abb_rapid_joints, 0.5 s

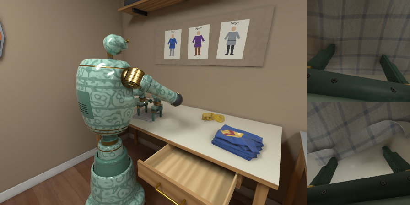R joints 63 29 -82 101 93 -105 9, 421 -105 813, -1 0 -100, 100 7 -1, 99. L joints 50 22 -65 98 90 -122 19, 427 84 813, 0 0 -100, -100 -7 0, 100. Torso joints 330. Base. Camera -505 -886 1320, 72 63 -29, 66 -75 -1
T_ROB_R: MoveAbsJ [63.4,29.1,-82.1,100.9,93.2,-104.8,9.5], vmax, fine, tool0;
T_ROB_R: g_MoveTo 99.5;
T_ROB_L: MoveAbsJ [50.2,21.5,-64.5,98.1,89.6,-121.7,19.4], vmax, fine, tool0;
T_ROB_L: g_MoveTo 99.8;
Set_torso [330.0];
Set_base [0.0,0.0,0.0];

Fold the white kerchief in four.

T_ROB_R: MoveAbsJ [62.7,31.9,-81.5,101.4,92.0,-103.6,6.6], vmax, fine, tool0;
T_ROB_L: MoveAbsJ [50.0,21.4,-64.5,97.4,89.5,-121.5,18.9], vmax, fine, tool0;
T_ROB_L: g_MoveTo 99.9;
Set_base [-0.1,0.0,0.0];
